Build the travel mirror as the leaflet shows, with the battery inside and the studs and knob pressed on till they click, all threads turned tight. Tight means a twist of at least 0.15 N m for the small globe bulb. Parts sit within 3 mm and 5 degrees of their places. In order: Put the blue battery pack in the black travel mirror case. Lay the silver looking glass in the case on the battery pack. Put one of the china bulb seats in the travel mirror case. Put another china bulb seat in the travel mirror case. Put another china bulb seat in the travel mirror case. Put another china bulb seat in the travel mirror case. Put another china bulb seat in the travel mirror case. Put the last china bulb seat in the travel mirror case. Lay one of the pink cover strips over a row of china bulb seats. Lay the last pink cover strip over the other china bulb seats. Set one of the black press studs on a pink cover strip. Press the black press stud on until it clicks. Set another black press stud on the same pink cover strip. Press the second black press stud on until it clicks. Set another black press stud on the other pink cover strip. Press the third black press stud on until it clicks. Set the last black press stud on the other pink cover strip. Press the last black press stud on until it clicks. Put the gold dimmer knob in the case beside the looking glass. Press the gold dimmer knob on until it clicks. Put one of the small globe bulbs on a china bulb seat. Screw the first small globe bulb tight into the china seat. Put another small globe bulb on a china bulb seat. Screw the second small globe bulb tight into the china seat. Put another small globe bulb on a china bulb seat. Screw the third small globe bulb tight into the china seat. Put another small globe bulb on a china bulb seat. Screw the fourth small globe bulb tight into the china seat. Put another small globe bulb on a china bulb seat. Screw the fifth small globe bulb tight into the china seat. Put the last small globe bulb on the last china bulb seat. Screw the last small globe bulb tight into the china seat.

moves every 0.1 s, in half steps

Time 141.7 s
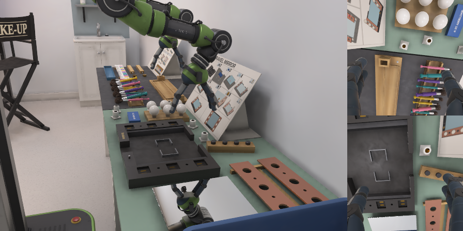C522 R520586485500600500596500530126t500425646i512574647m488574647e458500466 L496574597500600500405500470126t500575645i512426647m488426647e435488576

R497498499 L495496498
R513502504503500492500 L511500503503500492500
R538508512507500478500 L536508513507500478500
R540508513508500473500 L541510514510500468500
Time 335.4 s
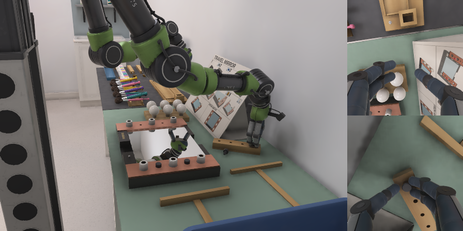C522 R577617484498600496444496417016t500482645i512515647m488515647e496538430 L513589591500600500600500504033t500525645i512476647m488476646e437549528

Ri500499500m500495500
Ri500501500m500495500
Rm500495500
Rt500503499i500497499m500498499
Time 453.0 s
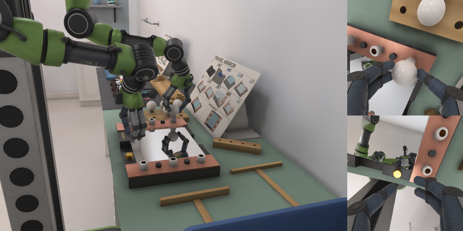C522 R472594447501600500558500419031t500476645i512523646m488523646e411510393 L504602525476597490586526544037t500527645i512474647m488473646e419522522

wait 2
Lt500493498i500506498m500506498
Lt500501500i500501500m500501500
Lt500502500i500499500m500499500
Lt500503500i500497500m500497500
L498500501500502500500t500503500i500496500m500496500
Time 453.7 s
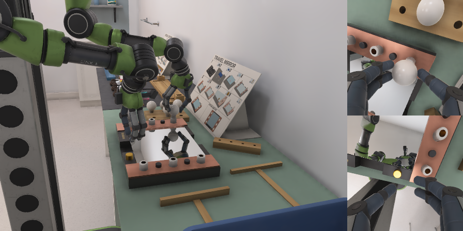C522 R472594447501600500558500419031t500476645i512523646m488523646e411510393 L504602525476597490586526543042t500530645i512472647m488471647e419522522

Lt500505500i500493500m500494500
Lt500504500i500495500m500496500
hold
hold
hold
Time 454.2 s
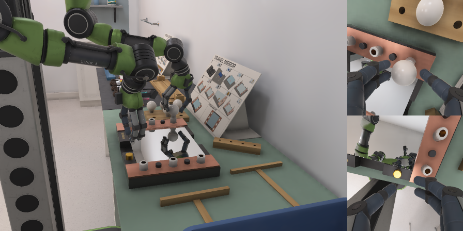C522 R472594447501600500558500419031t500476645i512523646m488523646e411510393 L504602525476597490587526543051t500535645i512466647m488466647e419522522

L499496498
L499492498
L497486499
L497478499
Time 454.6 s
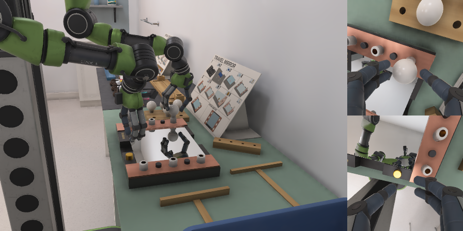C522 R472594447501600500558500419031t500476645i512523646m488523646e411510393 L504601525476597490587526543051t500535645i512466647m488466647e418522522

L496470505
L496458513500498500500
L492460536500490500500
L484472565499478498500
